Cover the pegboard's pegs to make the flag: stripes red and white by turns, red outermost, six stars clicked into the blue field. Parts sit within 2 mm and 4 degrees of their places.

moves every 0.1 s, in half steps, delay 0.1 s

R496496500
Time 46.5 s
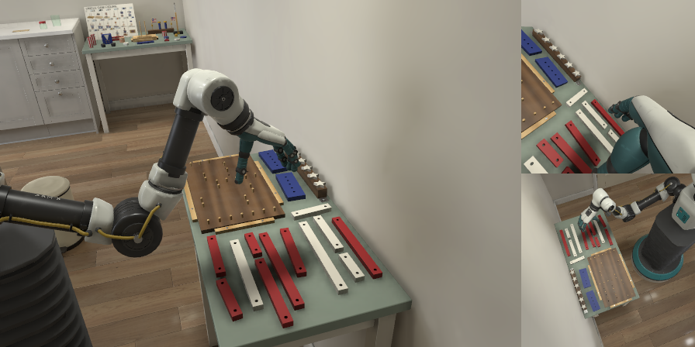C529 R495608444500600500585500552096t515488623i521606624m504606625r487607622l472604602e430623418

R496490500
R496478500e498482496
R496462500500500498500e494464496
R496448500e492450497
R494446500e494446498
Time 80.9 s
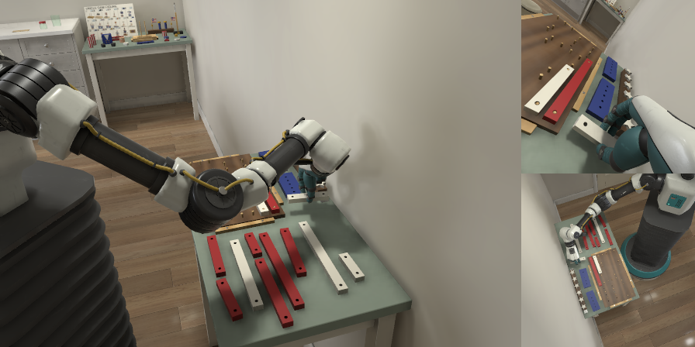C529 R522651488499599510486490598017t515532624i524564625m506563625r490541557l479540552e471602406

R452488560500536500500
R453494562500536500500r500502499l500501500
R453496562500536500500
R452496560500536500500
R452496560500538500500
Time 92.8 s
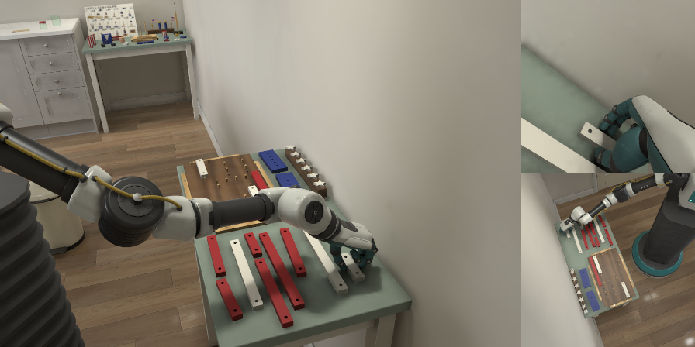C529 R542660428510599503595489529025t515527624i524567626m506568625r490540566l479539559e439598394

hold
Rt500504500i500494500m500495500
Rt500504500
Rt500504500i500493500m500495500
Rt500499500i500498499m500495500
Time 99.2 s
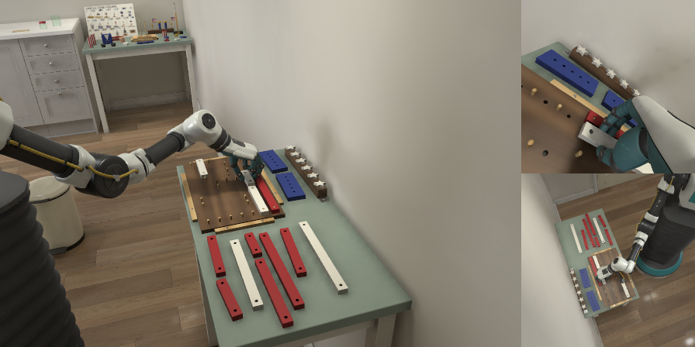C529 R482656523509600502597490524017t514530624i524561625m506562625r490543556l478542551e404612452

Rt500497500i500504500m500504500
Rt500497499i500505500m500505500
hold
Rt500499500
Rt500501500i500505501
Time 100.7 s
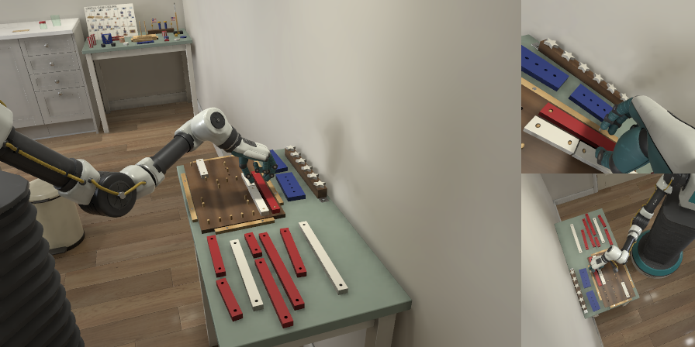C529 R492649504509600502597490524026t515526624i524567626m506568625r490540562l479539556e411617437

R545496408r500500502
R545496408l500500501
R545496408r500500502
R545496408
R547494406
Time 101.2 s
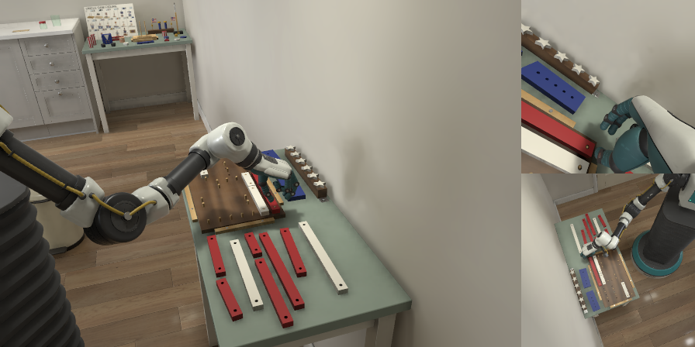C529 R505649480509600502596490525026t515526625i524567626m506568625r490540565l479539559e423616413

R545494408500498498500
R545496408
R545496408
R545496410
R538504421
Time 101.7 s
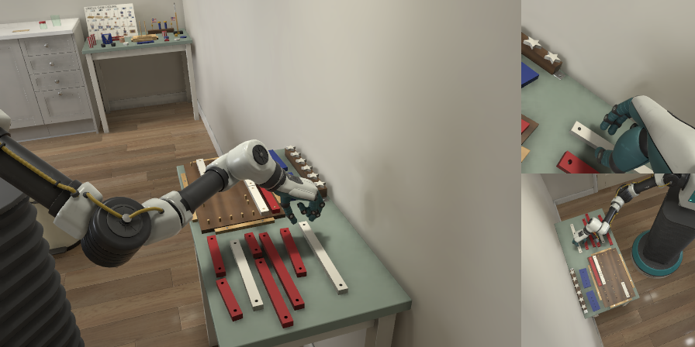C529 R518649455510599502596490526026t515526625i524567626m506568625r490540566l479539559e433604388

R533512433
R521522458
R510528477
R501518490
R498504498
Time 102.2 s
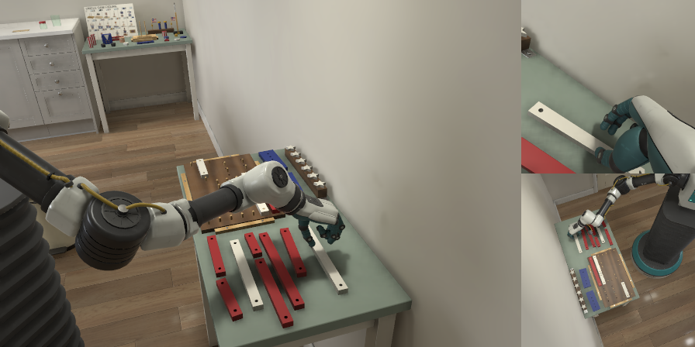C529 R526654440510599503596490526026t515526625i524567626m506568625r490540566l479539559e436597380

hold
hold
hold
hold
R498496502
hold
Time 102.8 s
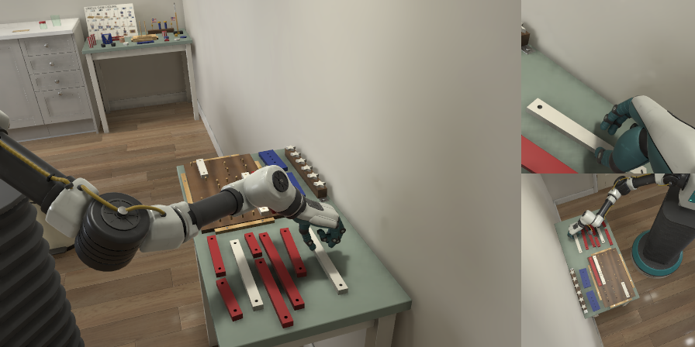C529 R526655440510599502596490526026t515526625i524567626m506568625r490540566l479539559e435598381

hold
R496496500
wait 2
R498506500502498500500
R498518502
R498526502
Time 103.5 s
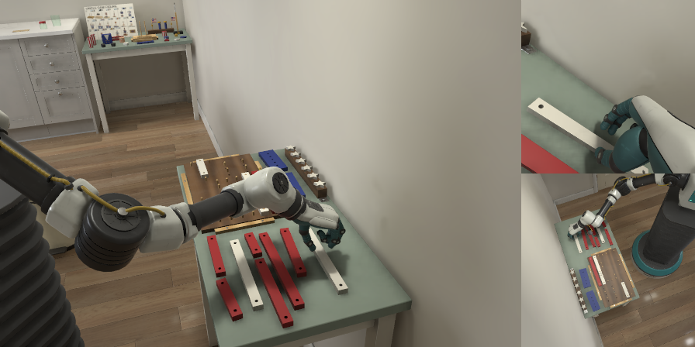C529 R526656440510599503596490526026t515526625i524567626m506568625r490540566l479539559e435598381

R498526502
R498516502
R496504500
hold
Rt500506500i500494500m500496501
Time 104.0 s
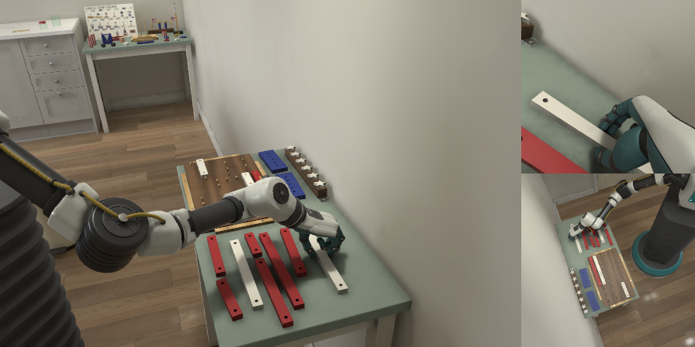C529 R526661440510599503596490526025t515527625i524567626m506568625r490540566l479539559e433602384

hold
Rt500506500i500493500m500495500
Rt500501499i500498499m500494499
Rt500505499i499496499m500497499
Rt501514496i498492498m500495498r500501498l500501498
Rt502522493i498490497m499493496r500500497l501500497
Rt502524492i498488496m499491496l501500497
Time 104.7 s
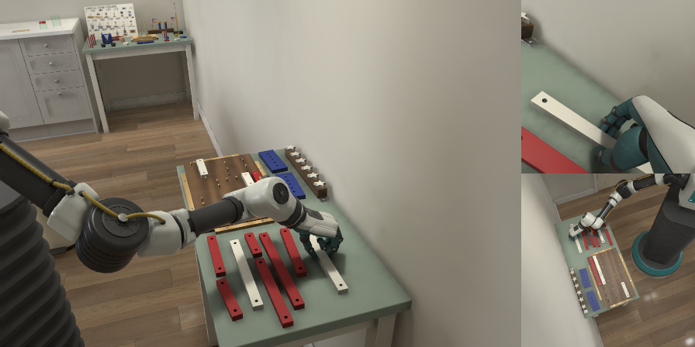C529 R526661440510599503596490526018t515529625i524562626m506563626r490540566l479539559e433602384

Rr500500497l501501497
Rm500490496r500500497l501500497
Rr500500497l500500498
Rr500500497l500500498
hold
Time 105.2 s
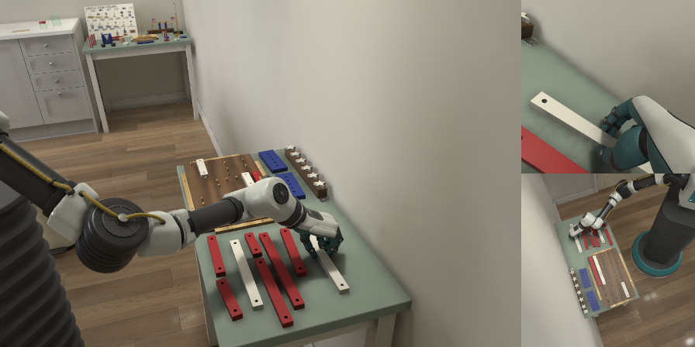C529 R526661440510599503596490526017t515531625i524562626m507563625r491540560l479539554e433602384

R498494500r500501497l500501498
R498480500
R496464502
R487448509r499501499l500501499
R473442520
R451452540
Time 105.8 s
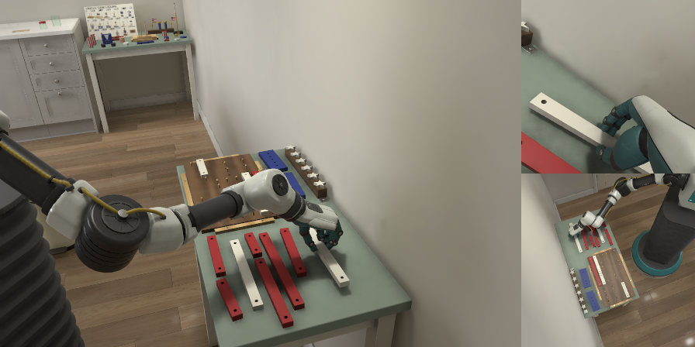C529 R526655441510599503596489526017t515531625i524562626m507563625r490541557l479541552e435598381

R432470559r500501499l500501499
R423486568
R421494570
R421496568498498502500
R421498568
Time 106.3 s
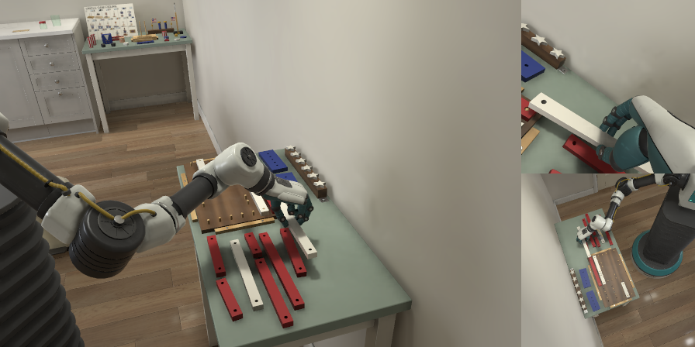C529 R509648456510599503596489526017t515531625i524562626m507563625r490542556l478542551e432603382

R423498570
R421498570
R421496570
R419498570
R419498570
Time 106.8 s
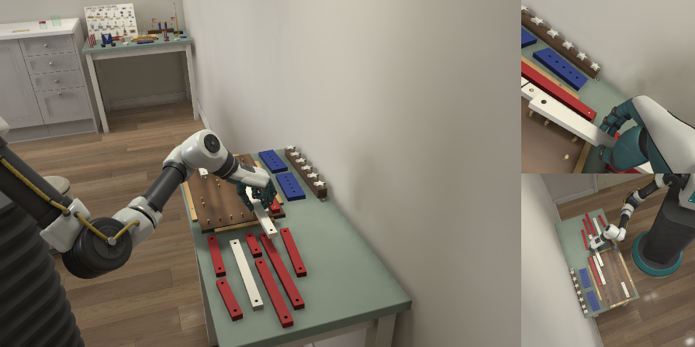C529 R488648474509600503596490527017t515531625i524562626m507563625r490542556l478542551e417620399

R423498568
R423498566
R423498566
R430500561
R442506551
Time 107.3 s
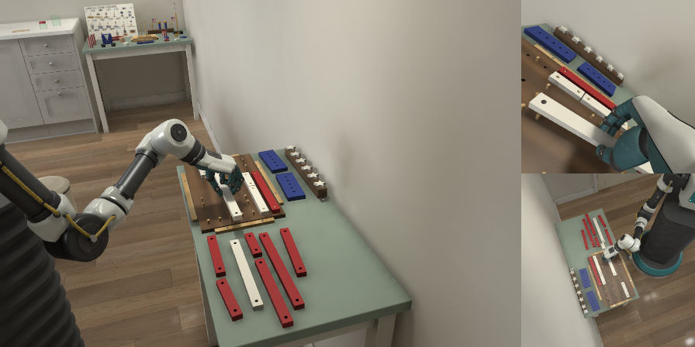C529 R469649490509600503596490527017t515531625i524562626m507563625r490542556l478542551e397629421

R458516533500498502500
R473520520
R487514509t504522492r500501499
hold
hold
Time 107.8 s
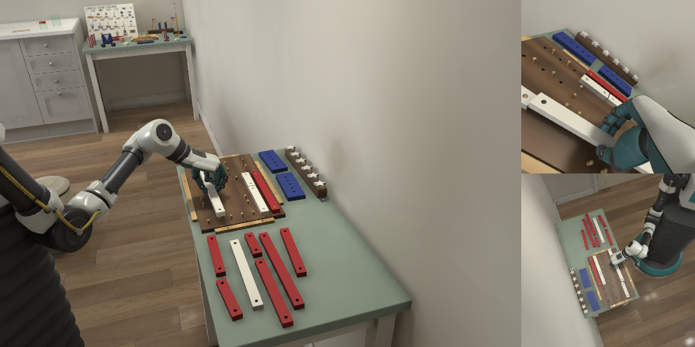C529 R457653501508600503596491528016t515531625i524562626m507563625r490542556l478542551e386630429

hold
R498500500502502498500
R498502500
R498504500502502498500
R498502500
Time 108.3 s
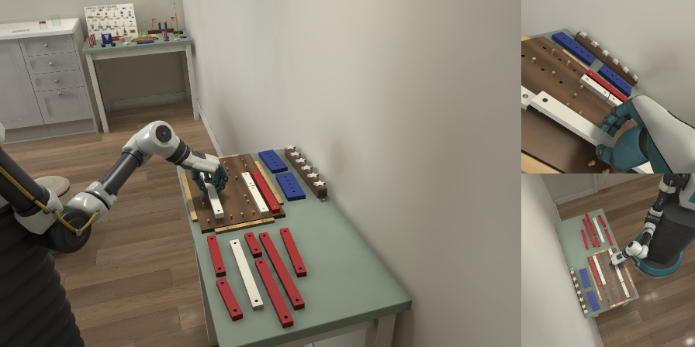C529 R457653501509600503596490527016t516531624i524562626m507563625r490543556l478542551e386630429

R498502498
R498502498
R498506500
R498506500
hold
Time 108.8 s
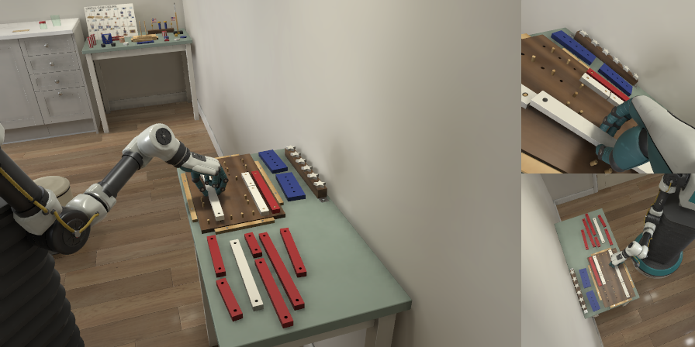C529 R457655501510599504596489527016t515531624i524562626m507563625r490543556l478542551e385631428

R498504500
hold
hold
R498498500496500498500
R498498500494500496500t502517495i499491497m499493498
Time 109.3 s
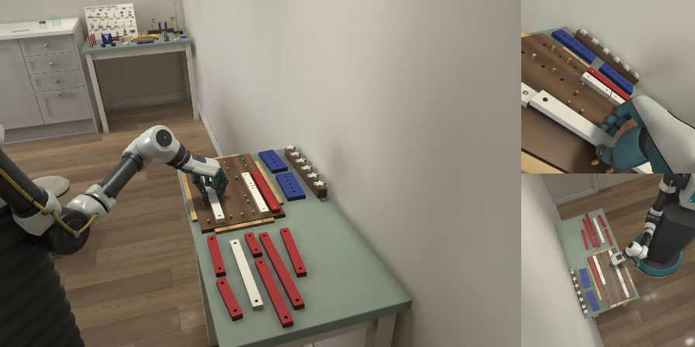C529 R457656501510599504596490527016t515531624i524562626m507563625r490543556l478542551e385631428

R498498500496500498500t500506499i500497499m500498499
R498496500t500499500i500501500m500501500
Rt500497500i499503500m500503500
Rt500496500i499505500m500505500
hold
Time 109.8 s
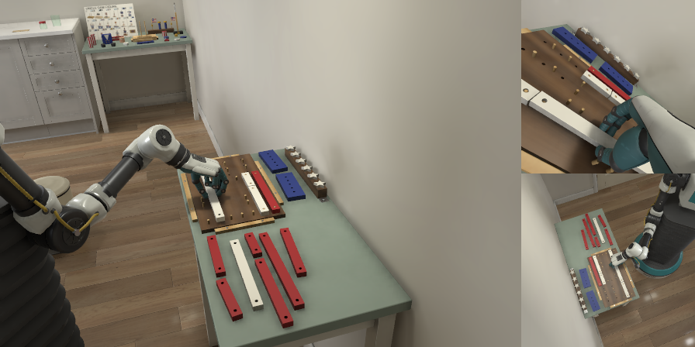C529 R457656501511599501596489527020t515529625i524563626m507564626r490543556l478542551e385630429

Ri500503500m500502500r500499501l500499501
Rr500499502
R498494500r500498506l501498505
R498480498
R500464496
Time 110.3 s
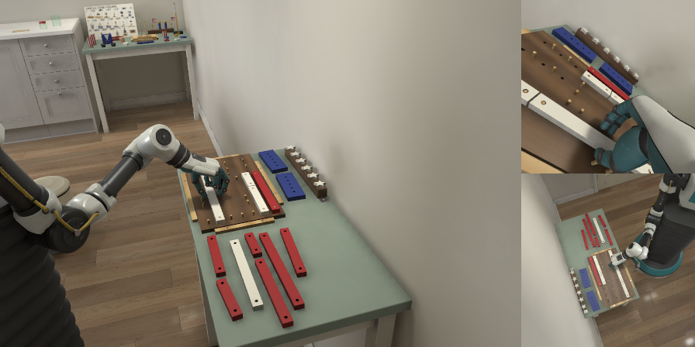C529 R457656501511599501596490527027t515526625i523568626m506568626r490541559l478540554e385630429

R517460481t500501500i500499500r500500503l500499503
R535466459500502500500
R553480436500504500500r500500502l500499502
R566490423r500500502l500500502
R574496416500502500500r500500502
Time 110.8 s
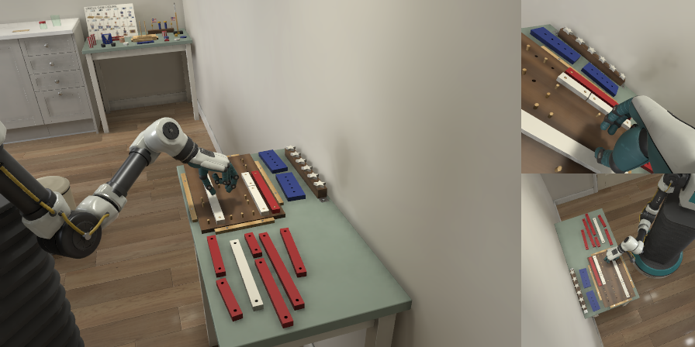C529 R466649491511599501596489525026t515526625i523567626m506568626r490541564l478539558e394630423

R574496416500502500500
R572496418502504500500r500500501
R570496418
R570496418500502500500
R574494418500502500500
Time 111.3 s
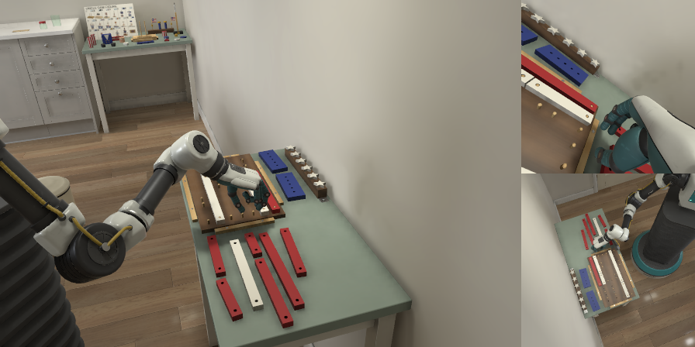C529 R487649469510599502597489523026t515526625i523567626m506568626r490541566l478539559e416621396

R574494418500504500500
R572498420
R563504429502502498500
R552510442502502498500
R535522459500502500500
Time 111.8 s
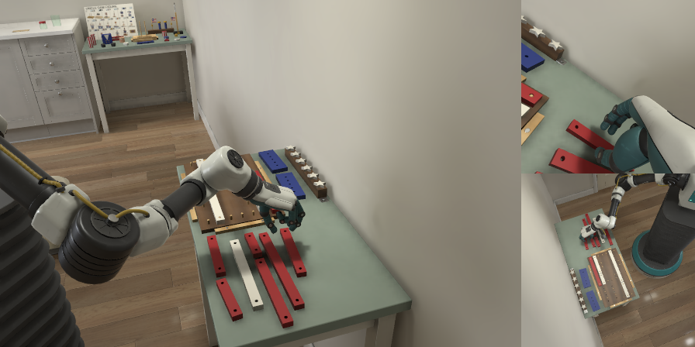C529 R505649450510599502597489521026t515526625i523567626m506568626r490541566l478539559e433597374

R518528479500502500500
R505518492
R500504498
hold
hold
R500508502
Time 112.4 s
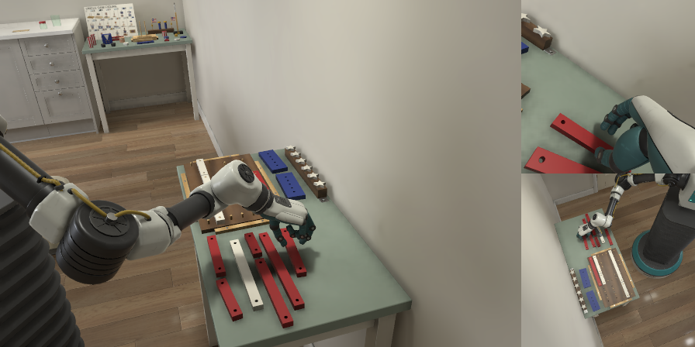C529 R510655444510599502597489520026t515526625i523567626m506568626r490541566l478539559e433596372

R500522502
R498528502
R498526502
R498514502
R498504500
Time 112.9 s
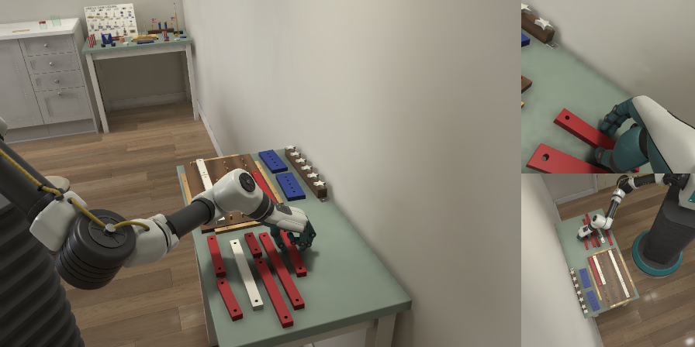C529 R511660444510599502597489520026t515526625i523567626m506568626r490541566l478539559e430602376

hold
Rt500506500i500493500m500494500
hold
Rt500506500i500493500m500494500
Rt500503499i500497499m500499499
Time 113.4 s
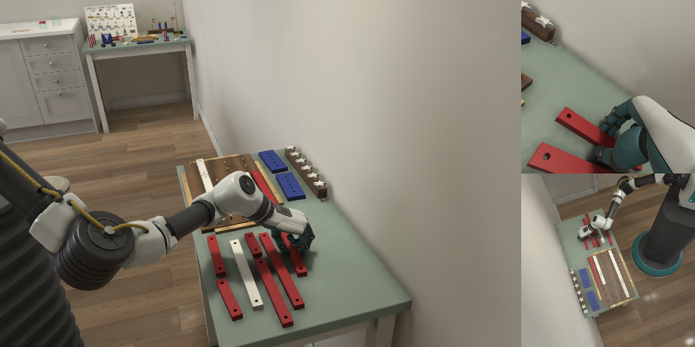C529 R510661444510599502597489520019t515529625i524563626m507564626r490541566l478539559e429603376

Rt500511497i499494498m500496498r500500499
Rt501518494i499491497m499493497r500500497l501500498
Rt502523492i498488496m499490496
Rr500500497l501501497
Rr500500497
Rl501500498
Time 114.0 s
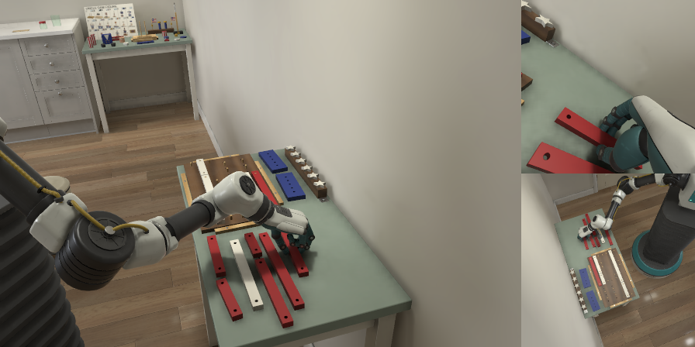C529 R511661444510599502597489520017t515531624i524562626m506563625r490541563l479539557e429603376

Rr500500497l500500498
R498494502
R498480502r500500497l500500498
R496462504
R489448515t503521493i498487496r499501498l500501498
R480442532498500502500
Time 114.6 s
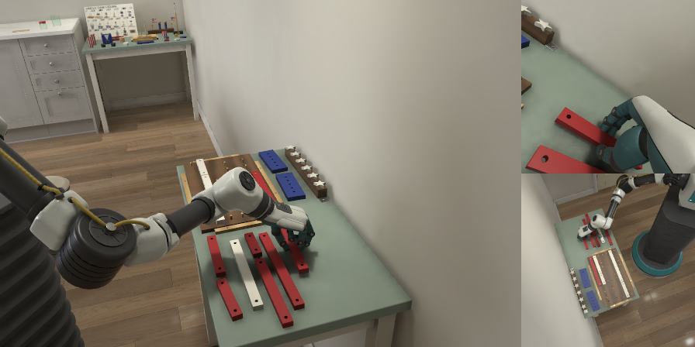C529 R511659444511599502597489520017t515531624i524562626m506563625r491540559l479540553e431600375

R464454559
R452472584500498502500r500501499l500501499
R443488597500496502500
R443494599
R443496597498498502500r500501499
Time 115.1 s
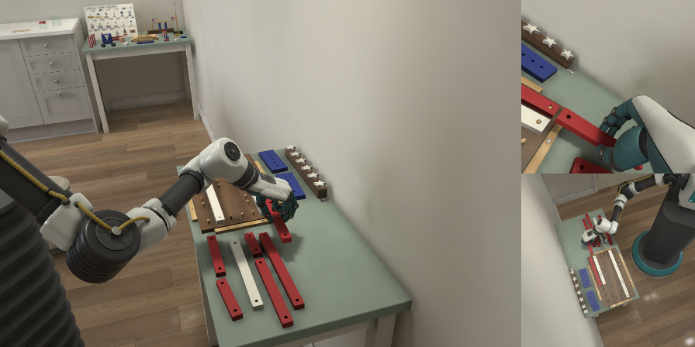C529 R500648461509600502597491521017t515531625i524562626m506563625r490542557l478541551e427610387

R443498597498498502500
R443498597500498502500
R443498595500498502500
R443496597500498502500
R443496597
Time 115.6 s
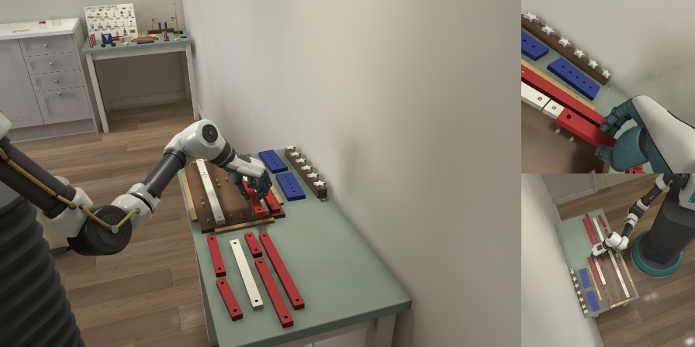C529 R485649487507600502597493523016t515531625i524562626m506563625r490543556l478542551e412623417

R443496595500498500500
R443498595500496502500
R443498595
R443496595500498502500
R443496593500498502500
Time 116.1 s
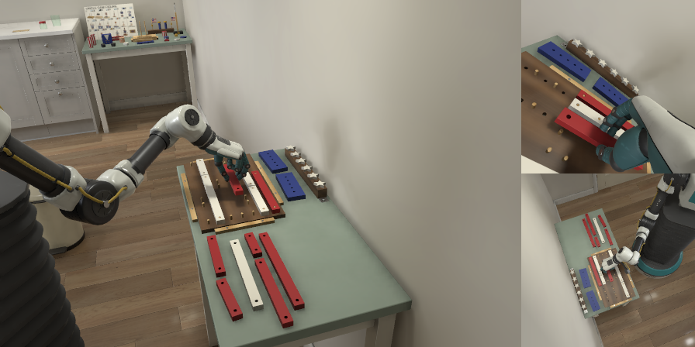C529 R470649513505600501597495525016t515531625i524562626m506563625r490543556l478542551e398621443

R445496592
R450500582500498502500
R457504569500496502500
R468514549
R480520530
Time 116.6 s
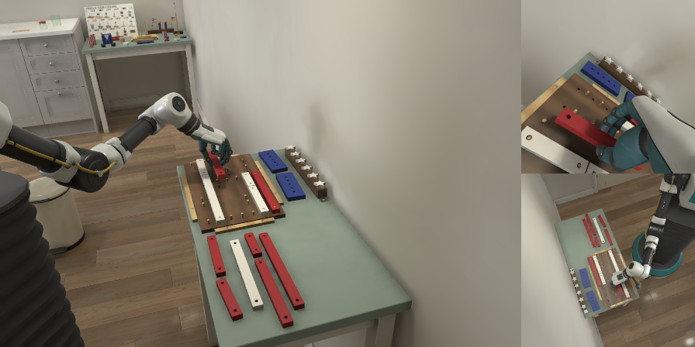C529 R456650536503600501596497527016t515531625i524562626m506563625r490543556l478542551e390611460

R489514513
hold
hold
hold
hold
hold
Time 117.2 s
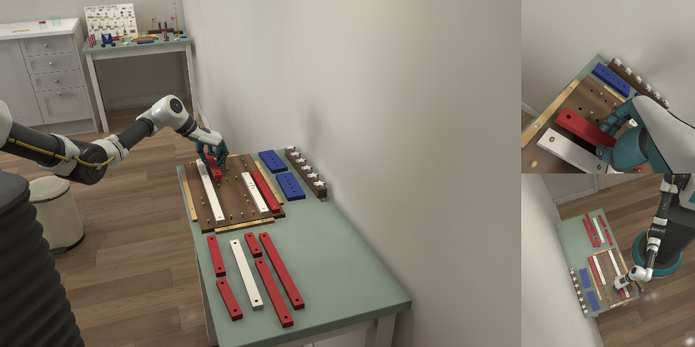C529 R454653540503600501596497528016t515531625i524562626m506563625r490543556l478542551e389609463

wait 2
R498498496502502500500
R496500496502504500500
R496502496
R496504498
R498504500
R498502500
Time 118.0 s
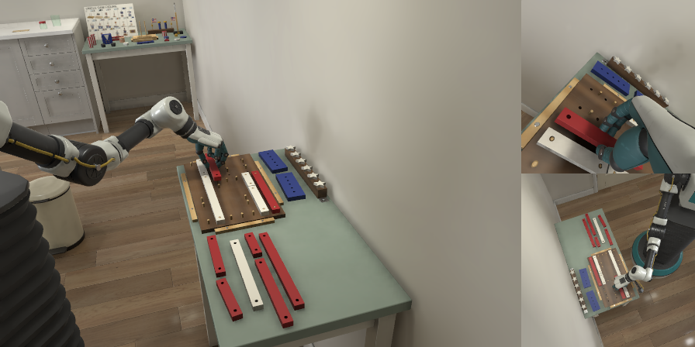C529 R454654540503600502597497526016t515531625i524562626m506563625r490543556l478542551e388609462

R498502498
R498502498
R498500498
hold
hold
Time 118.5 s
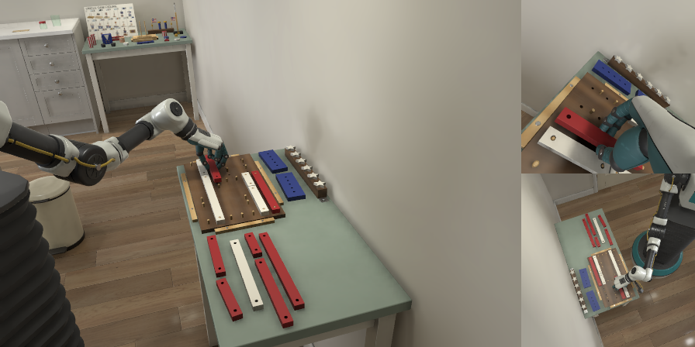C529 R454655540503600502597497526016t515531625i524562626m506563625r490543556l478542551e388609462

R498500498
Rt502516495i498490496m500493497
Rt501505499i499497499m500498499
Rt500499500i500501500m500501500
Rt500497500i500503500m500503500
